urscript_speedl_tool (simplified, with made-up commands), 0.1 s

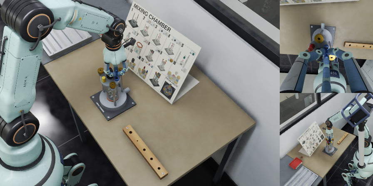R -108 1016 856, 0 100 0, 17 0 -99, 10, tips 0 -12 146, 11 6 147, -12 7 146. Base. Camera 1235, -1 81 59, 100 1 0

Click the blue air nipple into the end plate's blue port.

speedl(in_tool([0.004, 0.010, 0.054, 0.00, 0.00, 0.00]), a=5)
rq_move(255)
set_thumb([0.000, 0.000, 0.000])
set_index([0.000, 0.000, 0.000])
set_middle([0.000, 0.000, 0.000])
set_base([0.000, 0.000, 0.00])
